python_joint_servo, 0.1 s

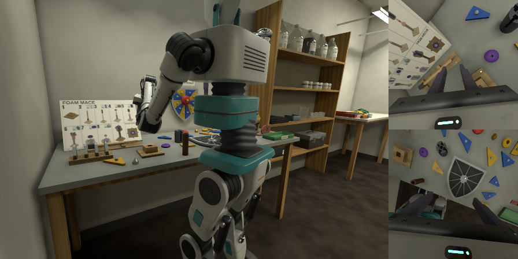R joints -16 132 36 135 -51 72 -123, 294 -229 1077, 0 0 -100, 0 -100 0, 128. L joints 35 3 -27 99 10 -108 -19, 548 107 901, 38 -1 -93, -70 -66 -28, 42. Torso joints 390. Base. Camera -383 644 1100, 67 -71 -21, -72 -69 3
right.servo_j([-0.278, 2.305, 0.621, 2.349, -0.895, 1.248, -2.141])
right.gripper.move(0.128)
left.servo_j([0.616, 0.054, -0.477, 1.722, 0.168, -1.892, -0.338])
left.gripper.move(0.042)
torso.move(0.390)
base.move(0.000, 0.000, 0.000)

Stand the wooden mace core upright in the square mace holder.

left.servo_j([0.678, 0.078, -0.524, 1.624, 0.188, -1.899, -0.441])
